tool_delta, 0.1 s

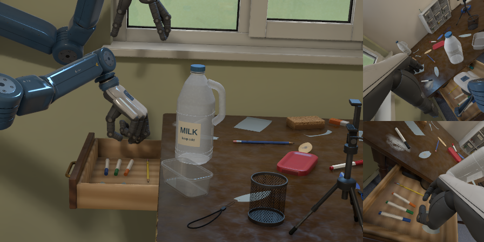R -160 649 1847, -18 98 1, 98 18 -11, 5, tips 25 47 154, 26 86 156, 9 62 105, -14 57 94, -30 56 84. L -127 311 1974, 0 100 0, -99 0 13, 136, tips 21 15 175, 30 -148 177, 6 -149 178, -18 -150 173, -40 -147 146. Camera 1442, 1 29 96, 100 -4 0

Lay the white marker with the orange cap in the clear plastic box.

R499506531499501500501t500500500i500500500m500500500r500500500l501500500 L500500500
